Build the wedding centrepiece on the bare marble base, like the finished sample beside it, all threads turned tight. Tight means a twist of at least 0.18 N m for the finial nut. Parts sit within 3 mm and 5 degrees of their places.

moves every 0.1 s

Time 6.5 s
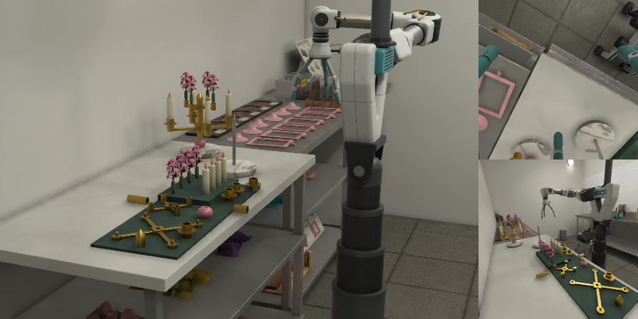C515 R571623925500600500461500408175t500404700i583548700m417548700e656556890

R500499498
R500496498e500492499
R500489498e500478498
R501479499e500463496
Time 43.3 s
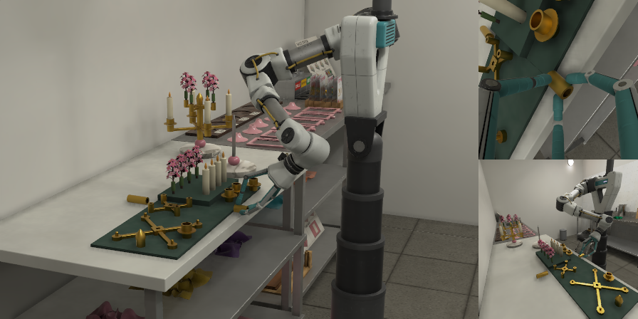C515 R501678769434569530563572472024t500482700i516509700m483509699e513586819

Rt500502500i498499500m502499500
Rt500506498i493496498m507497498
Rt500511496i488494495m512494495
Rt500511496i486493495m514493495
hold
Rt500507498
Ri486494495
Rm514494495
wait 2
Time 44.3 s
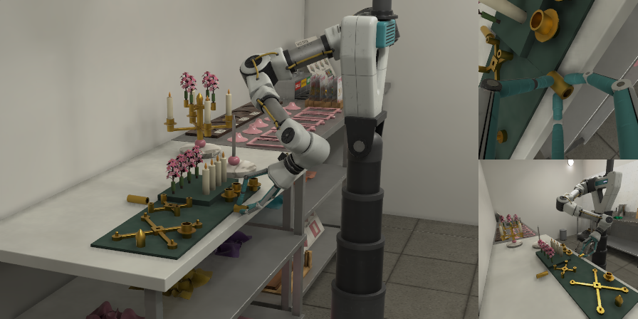C515 R501678769434569530563572472019t500486698i515508699m485508699e513586819

R501492499
R501483499
R500475499i485496495m515495495
R500472499t500503499i484496495
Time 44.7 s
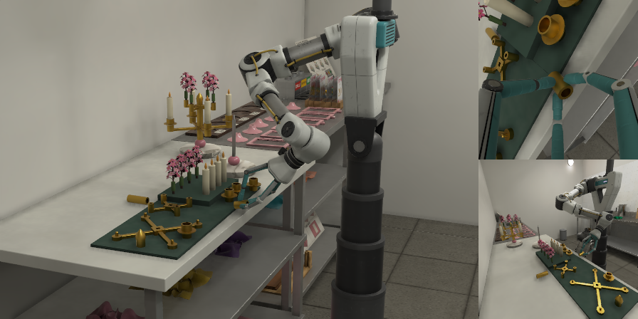C515 R501674769434569529563572472017t500489697i515507699m485508699e513583820

R500473499m516496495
R501477499i484496495
R500484499i484497495
Rt500502500m515497495
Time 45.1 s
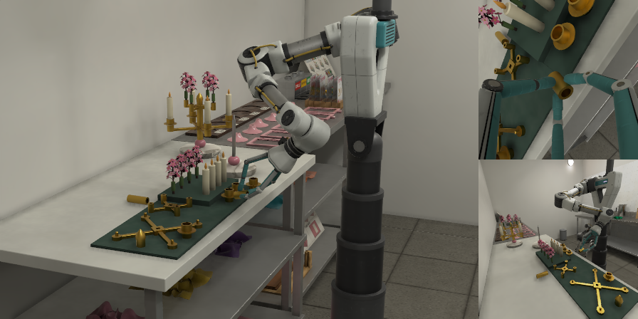C515 R501666769434569529563572472017t500489697i515508699m485508699e511579821

hold
hold
Ri484497495
Rt500501500m516497495
R500495502i484498495e498493503
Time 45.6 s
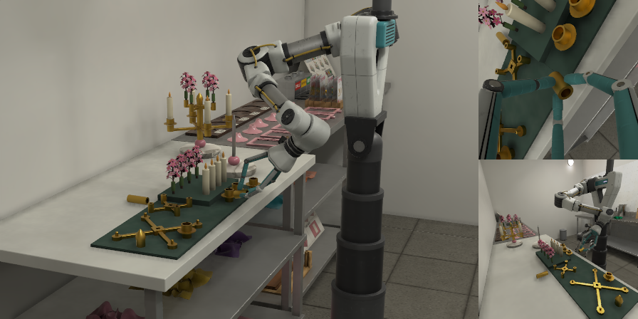C515 R501665770434569529563572472017t500489698i515508699m485508699e511579821

R500488507500500498500m516498495
R498481516499499496500e496472520
R497476526498499492500e496456532
R495474537498499488500e500446550
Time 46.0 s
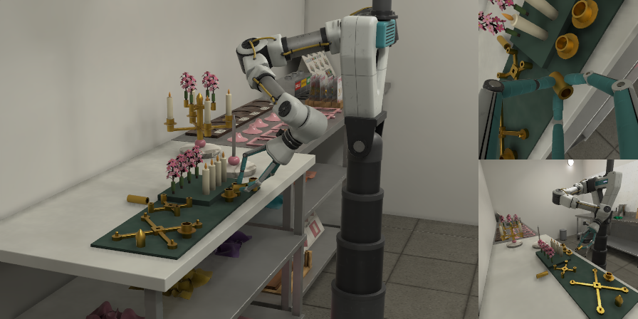C515 R500661774437572528566569472017t500489698i515508699m485509699e510571826

R494473545497498483500
R494472552496498479500t500500499m516498495
R493471557495497478500t500500499
R492469560495497478500t500500501
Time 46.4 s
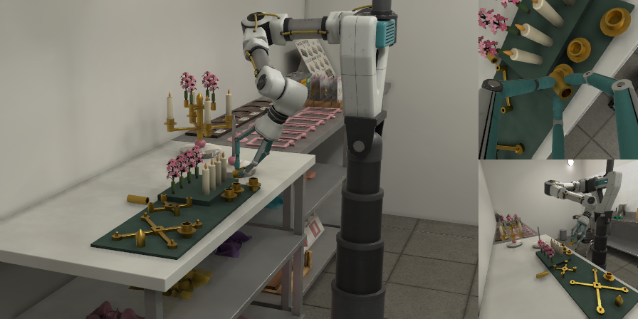C515 R499653791453585524580552471018t500489697i515508699m485509699e515553852

R492469562495497478500t500500501
R491469562495497479500e561464575
R491470563494497480500e564471566
R490470563494497480500e561479555
